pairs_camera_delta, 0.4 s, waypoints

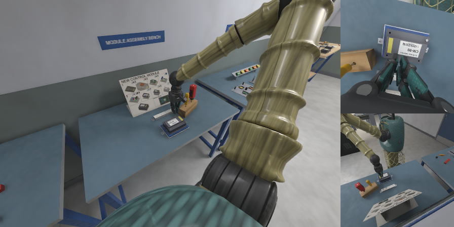R 33 -24 805, -1 73 68, -89 30 -34, 8. Base. Head -43 42. Camera 1514, 0 -74 -67

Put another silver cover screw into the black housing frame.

position x=+77 y=+31 z=-43 rotation rx=-0.4 ry=-1.5 rz=-2.3 grip=-8 | base forward=+0 left=+0 turn_left=+0.0 | head pan=+0.2 tilt=+0.0
